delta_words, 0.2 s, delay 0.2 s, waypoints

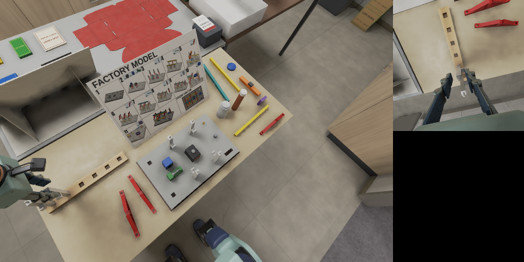R -372 598 56, 0 100 0, 65 0 -76, 38. Base. Camera 741, 10 92 39, 99 -10 0

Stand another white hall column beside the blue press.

R down 23 away 1 tipaway 0 close 1 B500500500
